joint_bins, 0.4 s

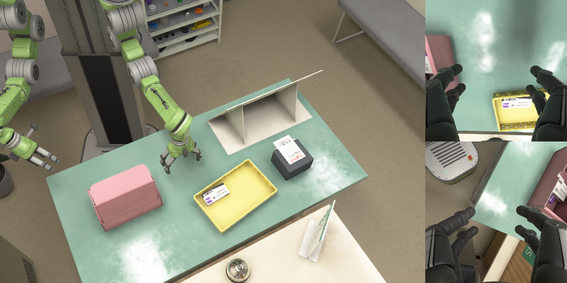R joints 1 -31 85 58 82 -142 3, 449 -101 977, 1 41 -91, 49 79 36, 64, tips 18 -40 147, 18 40 147, -18 41 147, -18 -40 146. L joints 28 -24 91 42 53 -138 -38, 434 385 960, 0 -1 -100, -46 89 -1, 107, tips 19 62 146, 18 -62 147, -18 -61 147, -18 62 147. Torso joints 754. Base. Camera 1166 457 2266, -53 3 -85, 1 100 3

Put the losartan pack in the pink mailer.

128 128 128 128 128 128 128 130 128 128 128 128 128 128 128 128 128 128 128 128 149 208 62 105 103 169 87 217 128 128 128 128 128 128 128 128 128 128 128 128 128 128 128 128
